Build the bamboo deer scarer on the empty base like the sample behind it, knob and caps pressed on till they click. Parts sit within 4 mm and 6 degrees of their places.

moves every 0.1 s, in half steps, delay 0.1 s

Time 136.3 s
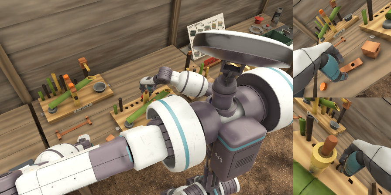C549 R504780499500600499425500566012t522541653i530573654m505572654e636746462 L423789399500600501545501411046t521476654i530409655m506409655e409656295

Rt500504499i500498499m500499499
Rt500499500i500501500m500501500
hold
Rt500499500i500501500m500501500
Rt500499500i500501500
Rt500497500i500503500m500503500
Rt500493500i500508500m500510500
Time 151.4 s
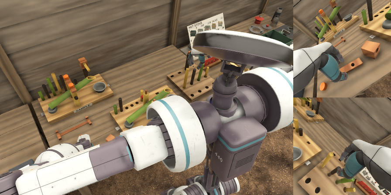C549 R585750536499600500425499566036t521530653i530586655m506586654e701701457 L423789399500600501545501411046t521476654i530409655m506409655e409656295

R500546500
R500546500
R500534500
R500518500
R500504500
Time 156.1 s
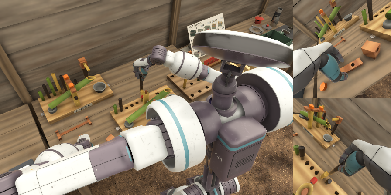C549 R491748503500600500425500566011t521542653i531571654m505575654e623731478 L423789399500600501545501411046t521476654i530409655m506409655e409656295

R473506424
R500510436501500502500
R513518457
R512518480
R506512495
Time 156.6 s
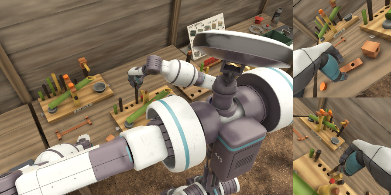C549 R487751488499600501425499566011t521542653i531571654m505575654e616736474 L423789399500600501545501411046t521476654i530409655m506409655e409656295

Ri499491497m501494497
hold
hold
hold
R497506499
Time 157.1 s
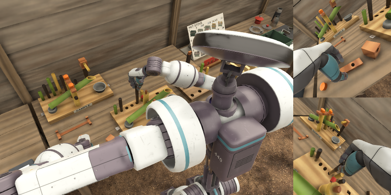C549 R487752488499600501425499566011t521542653i530571654m506574654e617737474 L423789399500600501545501411046t521476654i530409655m506409655e409656295

R493512499
R495518498
R498516501
hold
hold
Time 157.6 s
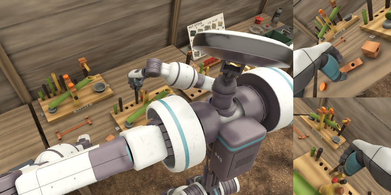C549 R486755488499600500425499566011t521542653i530571654m506574654e617738473 L423789399500600501545501411046t521476654i530409655m506409655e409656295

hold
hold
R500512500
R500524500
R500530500
R500522500
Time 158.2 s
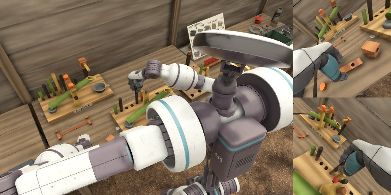C549 R486758488499600500425499566011t521542653i530571654m506574654e618739472 L423789399500600501545501411046t521476654i530409655m506409655e409656295

R500512500
hold
hold
L500516500
L500528500500498500500
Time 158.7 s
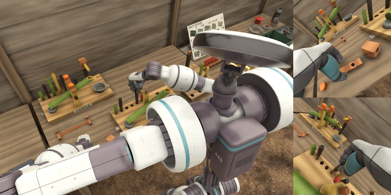C549 R486760488499600501425499566011t521542653i530571654m506574654e618740471 L423789399500600501545501411046t521476654i530409655m506409655e409656295

L500536500
L498530501
L500518500
R500502500 L500506500
hold
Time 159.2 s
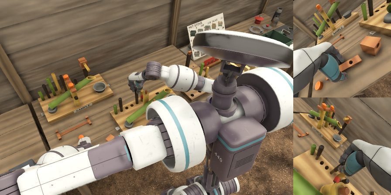C549 R486760488499600501425499566011t521542653i530571654m506574654e618740471 L423796399500600501546501411046t521476654i530409655m506409655e408660298

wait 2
Rt502507498i499496498m500497499 Lt500494500i500505500m500504500
Rt500499500i500499500m500499500 Lt500493500i500506500m500505500
Ri500501500m500501500 Lt500493500i500506500m500505500
Lt500494500i500506500m500505500
Rt500500499i500502500m500502500 Lt500494500i500506500m500505500
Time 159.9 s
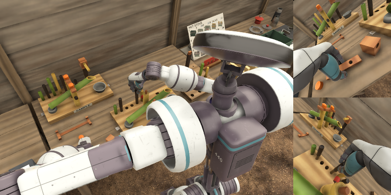C549 R486760488499600501425499566014t521540653i530572655m505575654e618740471 L423796399500600501546501411034t521470654i529415655m506414654e408660298

Rt500499500 Li500506500m500505500
Rt500495500i500506500m500505500 Lt500494500m500505500
Rt500490500i500512500m500510500 L500502500t500499499i500501499m500505500
Rt500491500 Lt500493498i500506498m500501499
Rt500495500m500505500 Lt501483495i500512497m500504498
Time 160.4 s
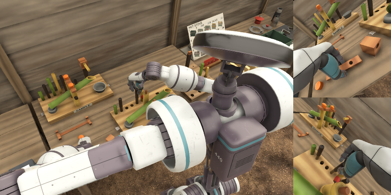C549 R486760488499600501425499566032t521532653i530583655m505585654e618740471 L423796399500600501546501411026t521467654i530420655m506420655e408660298

Lt502473492i500517495m501506497
Lt503471491i500518494m501508497
R500490500 L500494500
R500468500e496486514 L500482500t503473492m500508497
R500454500e492480520 L500468500500502500500
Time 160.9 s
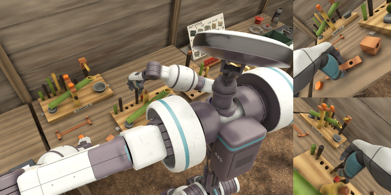C549 R486758488499600501425499566035t521530653i530585655m505586654e618739472 L423794399500600501546501411024t521465653i530421655m506420654e408660298

R503456501 L502458499500506500500
R514468506 L513446502500514500500
R533470519 L525428509502524499500e516460467
R559476535 L542422521499532498500
R583482547 L561426538500536500500
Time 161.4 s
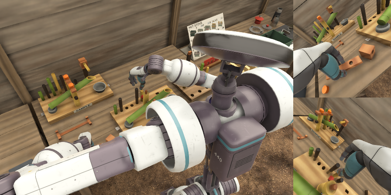C549 R492748491499600501425499566035t521530653i530585655m505586654e622734475 L427779401500600502532501405024t521465653i530421655m506420654e411651291

R602492552 L577438552499538498500
R609488556 L579444565500538500500
R608482554 L579448569500538500500
R608484550499500498500 L581454568499538498500
R608484550e606460499 L581454568501538497500
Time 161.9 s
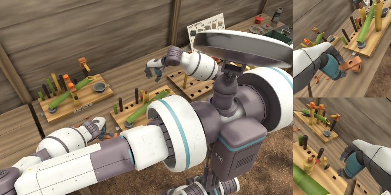C549 R516746503499600501425499566035t521530653i530585655m505586654e643730475 L446767414500600501503501400024t521465653i530421655m506420654e410653295

R609486553 L581454568502538499500
R609488553 L584456569500538500500t504473492
R608484554 L582454570500538500500
R609486553 L582456570500538500500
R609486553 L581456568500538500500
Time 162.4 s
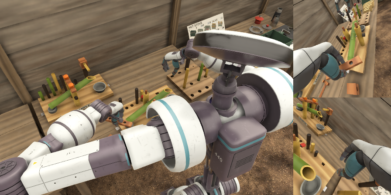C549 R544742516499600501425499566035t521530653i530585655m505586654e669720472 L466755431500600501470501405024t521465653i530421655m506420654e405666308

R608488554 L583456567499538498500e487558600
R608492554 L581456568499538498500e490552609
R609498556497500499500 L582456570500538500500e494548616
R607508557 L582458570500536500500
R604508560 L582458570502536499500
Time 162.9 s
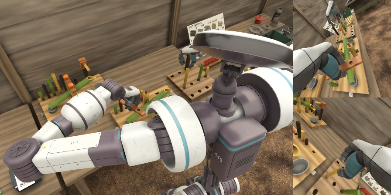C549 R571740529500600500425500566035t521530653i530585655m505586654e691706464 L487744447500600500440500420024t521465653i530421655m506420654e402681334

R603516559 L582462570499538498500
R601516558 L579468565499536498500
R593516553 L572478559500530500500
R574518542 L555494544502522499500
R548522527 L533510528502514499500
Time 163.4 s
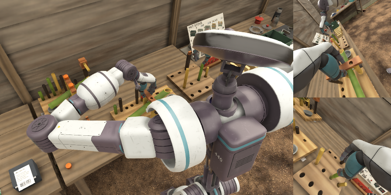C549 R596744544500600499425500566035t521530653i530585655m505586654e705695457 L506736463501600500419500441024t521465653i530421655m506420654e407690365

R522532511 L513516511500508500500t505473492
R505540502502500499500 L504510503
R500544500
R500546500
R500536500
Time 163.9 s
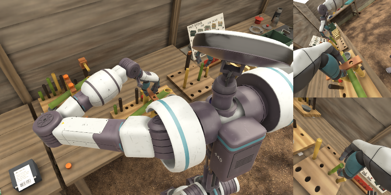C549 R600753546500600500425500566035t521530653i530585655m505586654e706695454 L509738466501600500416501445024t522465653i530421655m506420654e409693372

hold
hold
hold
R500500500
hold
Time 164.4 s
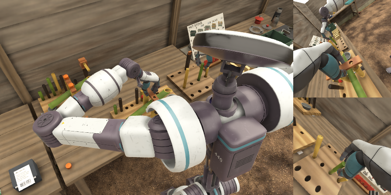C549 R600757546500600500425500566035t521530653i530585655m505586654e706697454 L510738466501600500416501445024t522465653i530421655m506420654e409693372

hold
L502506499
L502512499500498500500
L502516499e499500498
L500514500
hold
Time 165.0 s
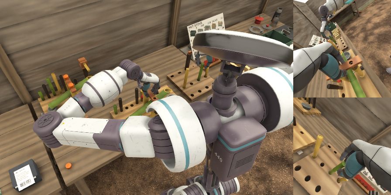C549 R600757546500600500425500566035t521530653i530585655m505586654e706697454 L510741466501600500417501444024t522465653i530421655m506420654e409694372

L500504500
hold
hold
L500514500
L500526500
L499532498
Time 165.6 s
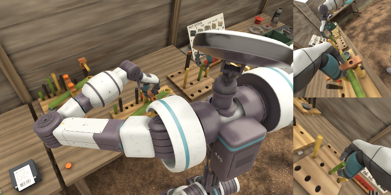C549 R600757546500600500425500566035t521530653i530585655m505586654e706697454 L510744466501600500417501444024t522465653i530421655m506420654e410695372

L500524500
L500516500
hold
hold
hold
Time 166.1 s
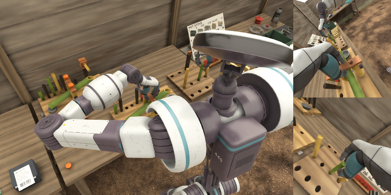C549 R600757546500600500425500566035t521530653i530585655m505586654e706697454 L510747466501600500417501444024t522465653i530421655m506420654e410696371

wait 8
Lt503474492
Rt500503500i500496500m500497500 Lt501488497i499508498m500504499
Rt500505500i500495500m500495500 Lt501500500i500500501m500500501
Ri500495500 Lt500501500i500499500m500499500
Rt500504500i500495500m500495500
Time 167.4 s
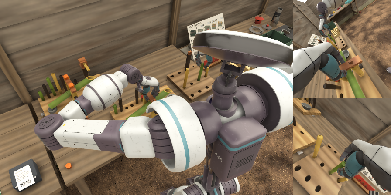C549 R600757546500600500425500566028t521533653i530581655m505583654e706697454 L510747466501600500417501444026t522467654i530420656m506419655e410696371

Rt500503500i500495500m500495500 Lt500500499i500499499m500499499
Rt500503500i500495500m500495500 Lt500501500i500499500m500498500
Rt500503500i500495500m500495500 Lt500504500i500494500m500494500
Rt500503500i500495500m500495500 Lt500508500i500490500m500491500
Rt500504500i500494500m500495500 Lm500492500
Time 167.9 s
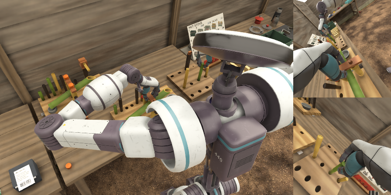C549 R600757546500600500425500566017t522538653i530574655m505575654e706697454 L510747466501600500417501444034t522470653i530416655m506415654e410696371

Rt500499500i500494500m500495500
Rt500503499i499498499m500500499
Rt501510498i499496498m501499499
Rt501517495i499494496m501498498
Ri500491497
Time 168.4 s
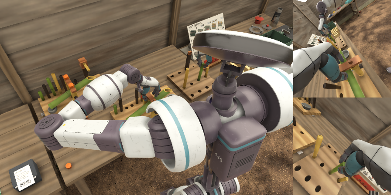C549 R600757546500600500425500566013t522539653i530571655m506573654e706697454 L510747466501600500417501444046t522476653i530409655m506409654e410696371

R500488500i500490497m500494498 L500490500
R500468500i500489497 L500476500
R498454501 L496464497
R497456499 L492464493
R486462496 L471468479500502500500
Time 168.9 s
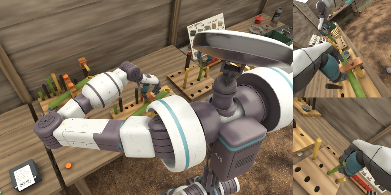C549 R600750546500600500425500566011t521540652i531570655m505573654e706695454 L509742466501600500417501444046t522476653i530409655m506409654e409695371

R469466492 L444474462500504500500
R437472483e471518527 L416492452
R406478472 L401518450499498498500
R387484467 L394540457499492498500e483468396
R381486468 L396552462500488500500e489468402
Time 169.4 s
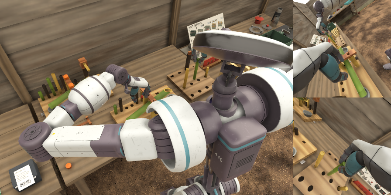C549 R586743542500600500425500566011t521540652i531570655m505573654e701698459 L492741456501600500417501445046t522476653i530409655m506408654e404688355

R383488467t502514497i499492497 L399554463500488500500e494470411
R386492463 L403558461498488501500e497474418
R386490459 L399556463498488501500e499472426
R385490457 L399554463501488502500
R387502453 L400558460500490500500
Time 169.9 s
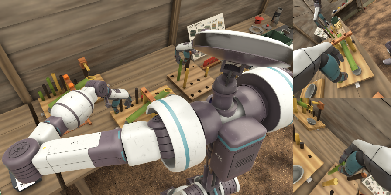C549 R557740533500600500425500566011t521540653i530570655m505573655e682710470 L467754447501600500423501436046t522476653i530409655m506408654e402680332

R387504453 L399556463500490500500
R387504453 L400554465500490500500
R387506453 L399556463499490503500
R389506452 L399556463499492503500
R389504452e402524520 L399556463500492500500
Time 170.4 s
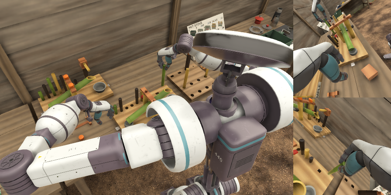C549 R526741520500600500425500566011t521541653i530570655m505573655e652722478 L439770437501600500429501429046t522476653i530409655m506408654e404675318

R388504450 L401556462500492500500
R388502450503498501500 L400556460
R389502448 L402552464501494502500
R391504447 L407550465
R394504441 L423542470
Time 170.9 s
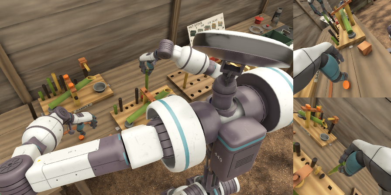C549 R500742509500600501424500565011t521541653i530570655m505573655e631726481 L416782429501600501433502426046t522476653i530409655m506408654e404675315

R398508436e401510493 L443532478
R408508424t503514496e409510489 L469518489
R419506414e416512483 L488506495
R434508406e429520476 L499502498
R452506405e444520475
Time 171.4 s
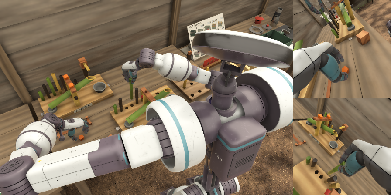C549 R476743490500600501424500565011t522540653i530570655m505573655e607730479 L406788425501600501433501426046t522476653i530409655m506408654e405676315

R471514423
R485520449
R493520479
R498510492
hold
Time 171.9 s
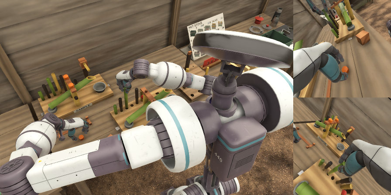C549 R471747477500600501424499565011t522540653i530570655m505573655e598734474 L406788425501600501433501426046t522476653i530409655m506408654e405676315

hold
hold
R500502500
R501504497
R501508497
R501512497
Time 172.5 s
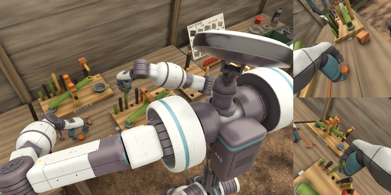C549 R471747476500600501424499565011t522540653i530570655m505573655e598735474 L406788425501600501433501426046t522476653i530409655m506408654e405676315

R500514500
hold
hold
R500500500
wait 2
R500512500
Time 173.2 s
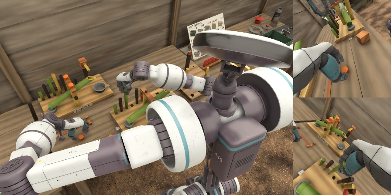C549 R471750476500600501424499565011t522540653i530570655m505573655e599736473 L406788425501600501433501426046t522476653i530409655m506408654e405676315

R500522500
R500528500
R500522500
R500514500
hold
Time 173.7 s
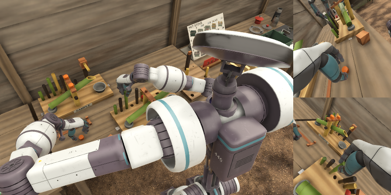C549 R471754476500600501424499565011t522540653i530570655m505573654e600737472 L406788425501600501433501426046t522476653i530409655m506408654e405676315

hold
L500516500e499504507
L500532500498498501500e499510514
L500538500
L500532500
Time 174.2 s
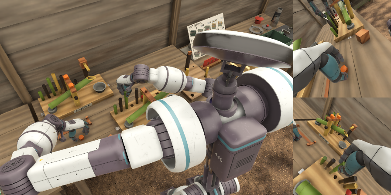C549 R471755476500600501424499565011t522540653i530570655m505573654e600737471 L406792425501600500434500425046t522476653i530409655m506408654e405677316

R500500500 L502520499
L500508500
hold
L500500500
hold
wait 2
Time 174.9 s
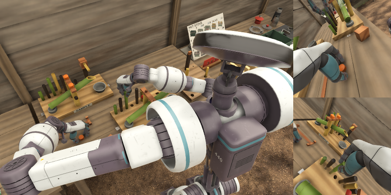C549 R471755476500600501424499565011t522540653i530570655m505573654e601737471 L406795425500600500434500425046t522476653i530409655m506408654e405680317

Rt501507498i500496499m500497499 Lt500495500i500504500m500503500
Rt500501500i500499500m500499500 Lt500493500i500506500m500505500
Rt500499500i500501500m500501500 Li500506500
Lt499495500i500506500m500505500
Rt500499500i500501500m500501500 Lt499496500i500506500m500505500
Ri500501500m500502500 Lt500496500i500506500m500505500
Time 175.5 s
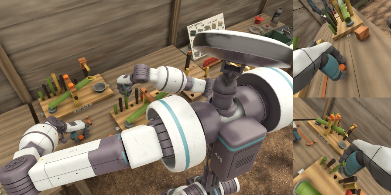C549 R471755476500600501424499565014t522539653i531572655m505574655e600737471 L406795425500600500434500425032t521468653i530416655m506415654e405679317

Rt500495500i500506500m500506500 Lt500496500i500506500m500505500
Rt500491499i499513499m501510499 Lt500496500i500506500m500505500
Rt500491500i499513500m501510500 Lt500499500i500506500m500505500
Rt500495500 Lt500501500i500501499m500505500
Rt500499500i500503500m500502500 Lt501493498i499505498m500501499
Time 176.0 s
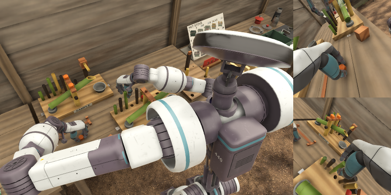C549 R471755476500600501424499565034t521530653i530584655m506585654e600737471 L406795425500600500434500425023t521466654i530423656m506422655e405679317

Lt502482495i499510496m500502498
Lt502475492i499515495m500504497
Lt502481495i500513496m500505498
R500490500 L500494500
R500472500 L500482500t502482495
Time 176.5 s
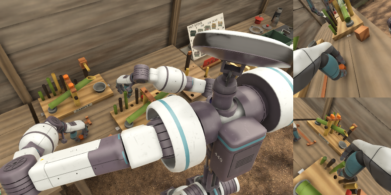C549 R471755476500600501424499565036t522530653i530586654m506586654e600738471 L406795425500600500434500425020t521463653i530424655m506422654e405679317

R500458500 L504470503t502481495i499514496
R500458500e488482515 L514462504
R511464503e500482518 L535458511499502498500t503480494i499514495m501506498
R529462512500498500500 L561454517500504500500i499515495
R555462527500494500500 L584448526502506499500t503479494
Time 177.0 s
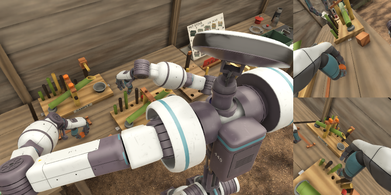C549 R472746476500600501424499565036t522530653i530586654m506586654e599734474 L410787426501600500433500426020t521463653i530424655m506422654e404676315

R583470542497488499500 L596446528500506500500
R601476551497486499500 L599444529499508498500t503478493i499516494
R608482554500484500500 L597444530499508498500m500507497
R606488555500484500500 L595446531499506498500t503477493
R605494553499484498500e623472510 L596446528500506500500t503476492i499517494
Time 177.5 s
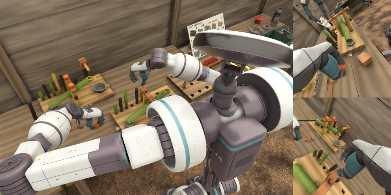C549 R497739489499600501417499555036t522530653i530586654m506586654e625730479 L436772434500600500429500430019t521463653i530424655m506422654e404674316

R606498555499484498500 L596446528502506499500t504475492
R609502556499484498500 L596446528502508499500e495506530
R609504556497484499500 L599448529499508498500
R606502555498484501500 L600444531499508498500
R606502555498484501500 L599446529499506498500
